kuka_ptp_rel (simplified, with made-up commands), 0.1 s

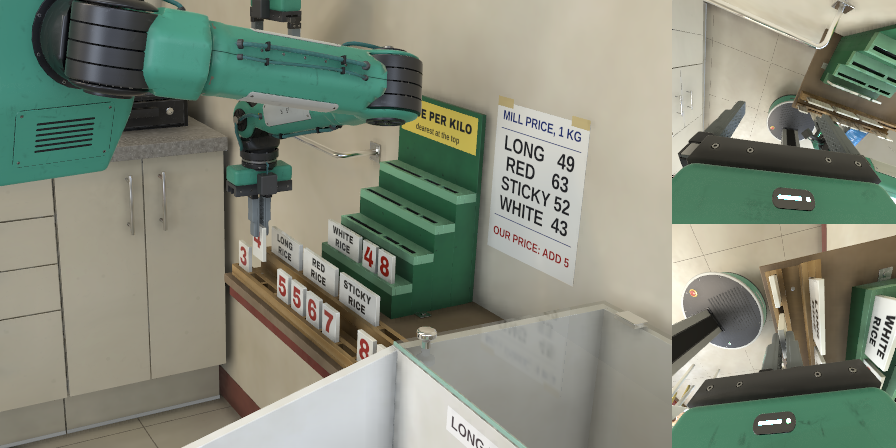R joints 80 14 -106 101 -104 74 11, 477 24 119, 0 0 -100, 98 -18 0, 7. L joints 93 38 -79 91 -88 102 -127, 636 203 400, 0 0 -100, 0 -100 0, 110. Torso joints 752. Base. Camera -446 -1345 675, 60 74 -31, 78 -62 2

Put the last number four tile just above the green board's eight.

R: PTP_REL {A1 1.36, A2 1.88, A3 0.48, A4 0.70, A5 1.36, A6 0.40, A7 -1.62}
R: GRIP(6.1)
